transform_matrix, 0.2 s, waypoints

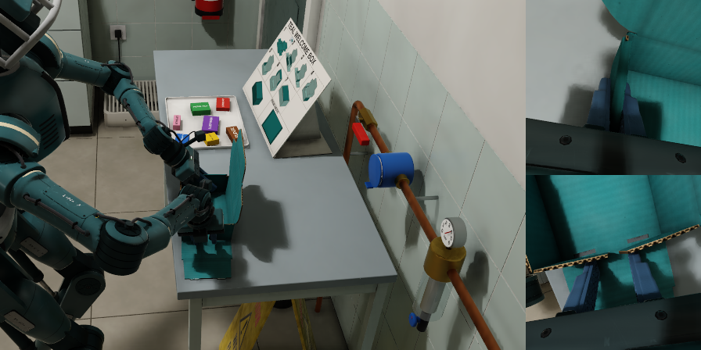R 475 -112 808, 17 36 -92, 98 -12 13, 34. L 515 105 809, 69 -5 -72, -7 -100 0, 8. Base. Camera 331 -1325 1948, 18 78 -60, 98 -17 7
right matrix: 0.067 0.984 0.167 0.475 0.926 -0.124 0.356 -0.112 0.370 0.131 -0.920 0.808; gripper: 0.034
left matrix: 0.718 -0.065 0.693 0.515 -0.045 -0.998 -0.048 0.105 0.695 0.003 -0.719 0.809; gripper: 0.008
base: 0.000 0.000 0.000

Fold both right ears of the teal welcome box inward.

right matrix: 0.066 0.984 0.168 0.477 0.927 -0.123 0.354 -0.088 0.369 0.132 -0.920 0.807; gripper: 0.037
left matrix: 0.712 -0.068 0.698 0.515 -0.047 -0.998 -0.050 0.106 0.700 0.002 -0.714 0.799; gripper: 0.000
